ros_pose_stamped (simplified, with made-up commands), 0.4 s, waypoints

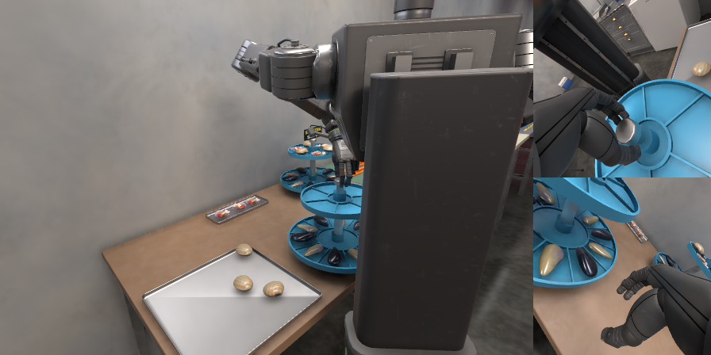R 352 -119 132, 0 0 -100, 43 90 0, 49, tips 13 9 104, 20 70 105, 5 70 105, -8 34 55, -18 33 50. L 245 79 245, -2 -2 -100, 98 19 -2, 37, tips 13 -14 104, 20 -64 105, 5 -64 105, -8 -34 55, -18 -33 49. Base. Camera -565 217 566, 93 9 -35, 8 -100 -5
right_pose: {position: {x: 0.3523, y: -0.1189, z: 0.1323}, orientation: {x: 0.219, y: 0.976, z: 0.001, w: 0.001}}
right_gripper: {position: 0.0488}
right_thumb: {thumb_x: 0.0126, thumb_y: 0.0086, thumb_z: 0.1043}
right_index: {index_x: 0.0200, index_y: 0.0699, index_z: 0.1050}
right_middle: {middle_x: 0.0054, middle_y: 0.0701, middle_z: 0.1052}
right_ring: {ring_x: -0.0084, ring_y: 0.0339, ring_z: 0.0551}
right_little: {little_x: -0.0180, little_y: 0.0327, little_z: 0.0498}
left_pose: {position: {x: 0.2453, y: 0.0790, z: 0.2451}, orientation: {x: -0.637, y: -0.771, z: 0.012, w: 0.001}}
left_gripper: {position: 0.0372}
left_thumb: {thumb_x: 0.0129, thumb_y: -0.0145, thumb_z: 0.1043}
left_index: {index_x: 0.0201, index_y: -0.0641, index_z: 0.1054}
left_middle: {middle_x: 0.0055, middle_y: -0.0644, middle_z: 0.1049}
left_ring: {ring_x: -0.0082, ring_y: -0.0337, ring_z: 0.0547}
left_little: {little_x: -0.0184, little_y: -0.0335, little_z: 0.0489}
base: {forward: 0.0000, left: 0.0000, turn_left: 0.000}

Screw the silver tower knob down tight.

right_pose: {position: {x: 0.3523, y: -0.1185, z: 0.1324}, orientation: {x: 0.219, y: 0.976, z: 0.001, w: 0.001}}
right_gripper: {position: 0.0491}
right_thumb: {thumb_x: 0.0128, thumb_y: 0.0087, thumb_z: 0.1042}
right_index: {index_x: 0.0200, index_y: 0.0701, index_z: 0.1050}
right_middle: {middle_x: 0.0054, middle_y: 0.0703, middle_z: 0.1052}
right_little: {little_x: -0.0178, little_y: 0.0327, little_z: 0.0499}
left_pose: {position: {x: 0.2456, y: 0.0799, z: 0.2455}, orientation: {x: -0.265, y: -0.964, z: 0.012, w: 0.006}}
left_gripper: {position: 0.0285}
left_thumb: {thumb_x: 0.0129, thumb_y: -0.0195, thumb_z: 0.1043}
left_index: {index_x: 0.0201, index_y: -0.0591, index_z: 0.1054}
left_middle: {middle_x: 0.0055, middle_y: -0.0604, middle_z: 0.1049}
left_ring: {ring_x: -0.0082, ring_y: -0.0338, ring_z: 0.0549}
left_little: {little_x: -0.0179, little_y: -0.0330, little_z: 0.0494}
